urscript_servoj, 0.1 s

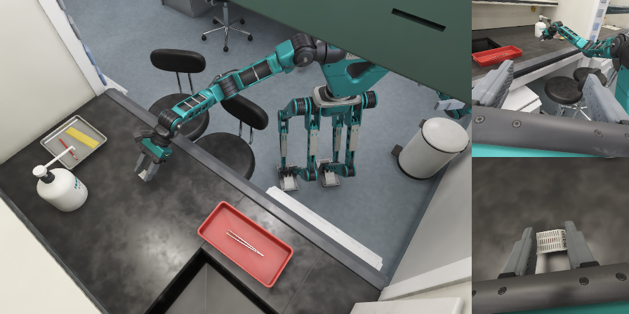R joints 3 64 35 64 -139 59 8, 383 -819 57, 51 -57 -64, -75 -67 0, 39. L joints 38 32 -3 124 -65 74 -28, 347 88 276, -2 -100 -7, -100 2 -9, 94. Torso joints 120. Camera 896 -533 926, -53 3 -85, 11 99 -3
servoj([0.0544, 1.1205, 0.6153, 1.1188, -2.4271, 1.0291, 0.1430]) # right
rq_move(148) # right
servoj([0.6672, 0.5578, -0.0536, 2.1698, -1.1295, 1.2997, -0.4822]) # left
rq_move(0) # left
set_torso([0.120])

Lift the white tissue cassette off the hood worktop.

servoj([-0.0569, 1.0573, 0.7442, 1.3564, -2.4023, 1.1510, 0.1369]) # right
rq_move(154) # right
servoj([0.6693, 0.5579, -0.0538, 2.1701, -1.1297, 1.2992, -0.4800]) # left
